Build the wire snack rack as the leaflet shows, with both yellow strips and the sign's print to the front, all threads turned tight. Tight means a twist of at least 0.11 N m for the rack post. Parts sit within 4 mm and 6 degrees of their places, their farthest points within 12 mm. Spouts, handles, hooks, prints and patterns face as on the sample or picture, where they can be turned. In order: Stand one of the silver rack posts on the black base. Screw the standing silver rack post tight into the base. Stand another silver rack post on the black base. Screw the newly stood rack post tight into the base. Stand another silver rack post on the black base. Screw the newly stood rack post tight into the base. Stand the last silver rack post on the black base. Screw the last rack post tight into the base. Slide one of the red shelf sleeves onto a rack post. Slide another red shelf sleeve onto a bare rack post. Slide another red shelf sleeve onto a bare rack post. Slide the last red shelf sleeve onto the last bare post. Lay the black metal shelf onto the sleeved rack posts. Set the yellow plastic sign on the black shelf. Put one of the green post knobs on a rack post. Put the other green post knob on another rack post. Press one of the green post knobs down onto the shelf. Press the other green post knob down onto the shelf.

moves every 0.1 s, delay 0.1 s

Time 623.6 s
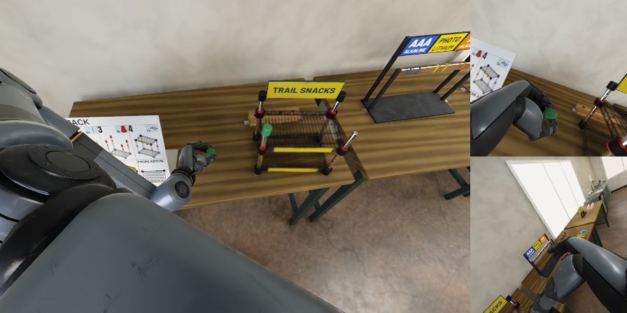C558 R645567273458539582589500545096t517487622i529606623m506607625r482607621e587605178 L483646342568561542553499415021t517471623i525434625m506433625r486458556e403563316

L528454505500535501500
L528453506500535501500
L526457505500532500500
L524462504499529500500
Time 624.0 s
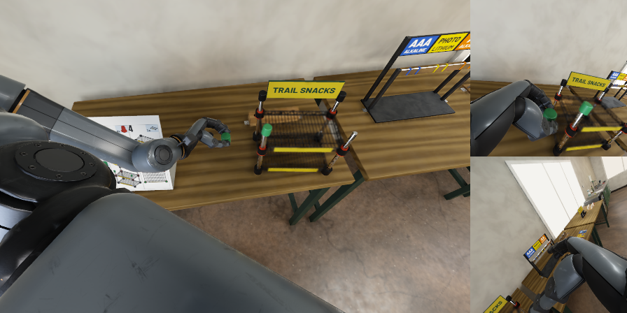C558 R645567273458539582589500545096t517487622i529606623m506607625r482607621e587605178 L496626343580560504505500400021t517471623i525434625m506433625r486458556e396540309

L522470505499524501500
L520481507500517502500
L521489507500512501500
L522490506499511500500t502489497i499507498m500506498
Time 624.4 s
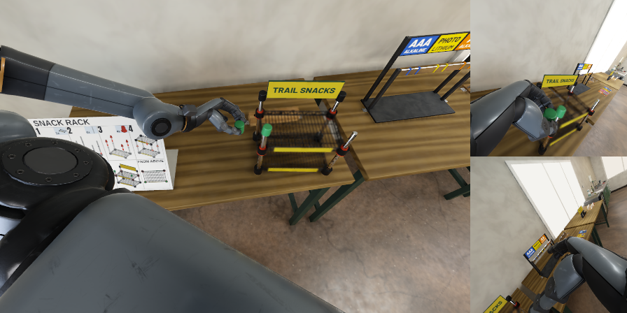C558 R645567273458539582589500545096t517487622i529606623m506607625r482607621e587605178 L506614344577560477472500404021t517471623i525434625m506433625r486458556e397533308

L523490506499510500500t502488497m500507498
L532495510500508500500t502485496i499508497m500508497
L546502511500508501500t502483495i499509497
L553507512500507501500
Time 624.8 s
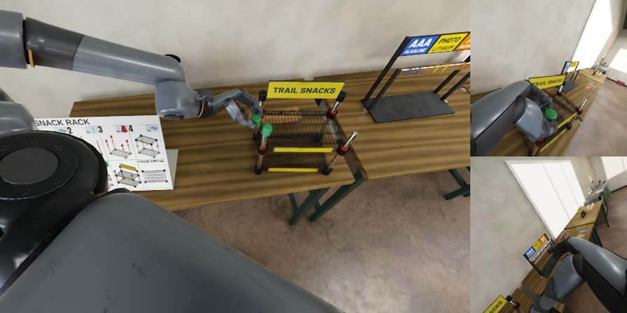C558 R645567274458539582589500545096t517487622i529606623m506607625r482607621e587605178 L520613347573560466458500409021t517471623i525434624m506433624r486458556e407533320

L554508513500506500500
L554508511500506500500
L554507511500506500500
L554507510500505500500
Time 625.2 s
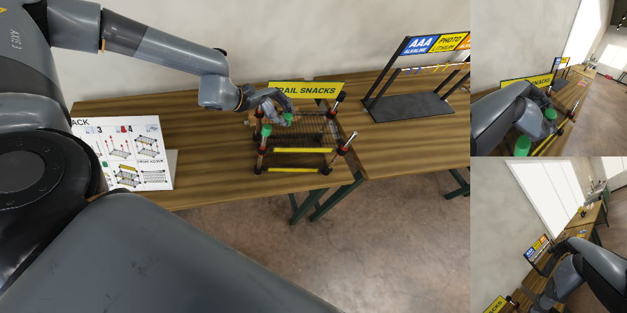C558 R645567273458539582589500545096t517487622i529606623m506607625r482607621e587605178 L543617351569560459449499414021t517471623i525434624m506433624r486458556e428537334

L554507510500505500500
L554508511500506500500
L555508512501506499500
L553508511501505499500
